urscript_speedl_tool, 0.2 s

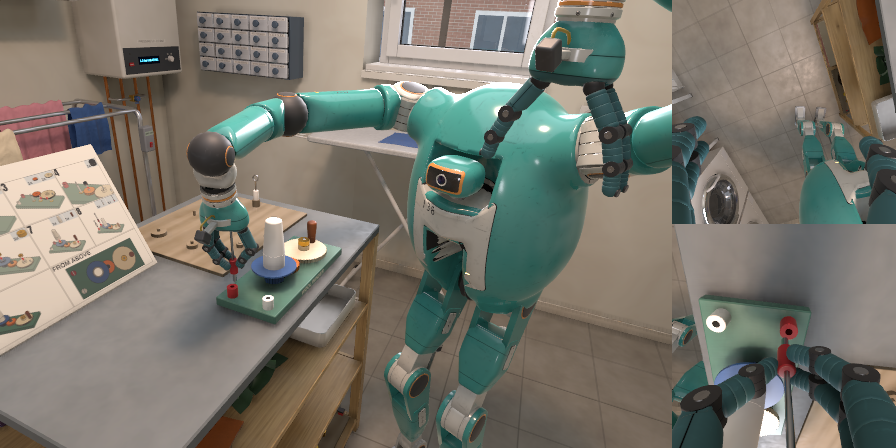R -178 431 736, 6 97 24, -97 0 24, 6, tips 0 -13 145, 12 10 147, -12 10 147. L 250 135 483, 0 100 0, -65 0 76, 126, tips 0 75 145, 12 -74 147, -12 -74 147. Base. Camera 540, 2 42 91, 100 -5 0

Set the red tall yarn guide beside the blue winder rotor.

speedl(in_tool([0.010, 0.010, 0.019, -0.04, 0.05, -0.04]), a=5) # right
rq_move(255) # right
set_thumb([0.000, 0.000, 0.000]) # right
set_index([0.000, 0.000, 0.000]) # right
set_middle([0.000, 0.000, 0.000]) # right
speedl(in_tool([0.000, 0.000, 0.000, 0.00, 0.00, 0.00]), a=5) # left
rq_move(0) # left
set_thumb([0.000, 0.000, 0.000]) # left
set_index([0.000, 0.000, 0.000]) # left
set_middle([0.000, 0.000, 0.000]) # left
set_base([0.000, 0.000, 0.00])
